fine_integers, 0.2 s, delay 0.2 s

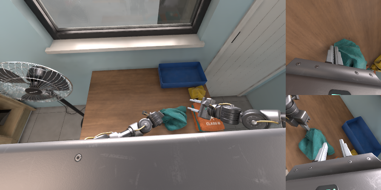R 384 -315 208, 57 47 -67, 82 -32 47, 40. L 361 -126 19, 29 -22 -93, 62 -70 35, 3. Base. Camera 115 -4 855, 48 -3 -88, -6 -100 0
38444,-31528,20794,-22093,-18322,-12736,3974,36115,-12557,1854,26243,10183,2772,262,0,0,0

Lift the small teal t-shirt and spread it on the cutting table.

38449,-31529,20792,-22093,-18323,-12735,3974,36182,-12559,3275,26615,9087,3526,82,0,0,-1
